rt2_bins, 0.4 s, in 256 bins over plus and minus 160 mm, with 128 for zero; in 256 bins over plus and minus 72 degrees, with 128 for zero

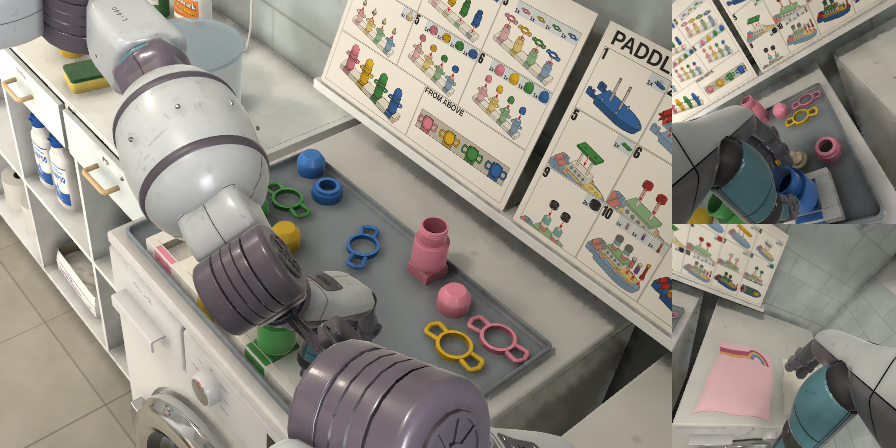R 770 -378 303, 0 0 -100, 100 0 0, 119, tips 21 -14 152, 30 130 154, 6 130 154. L 748 -22 104, 2 2 -100, -80 -60 -3, 35, tips 21 -31 153, 34 -86 154, 9 -86 154. Camera 531 -653 912, 23 71 -66, 96 -26 6

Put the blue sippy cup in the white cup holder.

0 128 128 128 128 128 128 0 128 128 128 128 128 128 128 128 128 131 132 149 128 128 128 139 128 137 128 128 119 128 128 119 128
